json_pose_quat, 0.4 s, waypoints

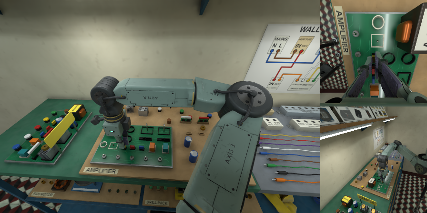R 556 180 63, 0 0 -100, 100 0 0, 6. Base. Head 4 38. Camera 241 5 506, 79 5 -61, 7 -100 0
{"arm": {"position": [0.556, 0.180, 0.063], "rotation": [0.001, 0.706, 0.709, 0.002], "gripper": 0.006}, "base": [0.000, 0.000, 0.000], "head": [0.068, 0.663]}

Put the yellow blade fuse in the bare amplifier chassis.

{"arm": {"position": [0.556, 0.180, 0.051], "rotation": [0.001, 0.706, 0.709, 0.001], "gripper": 0.000}}
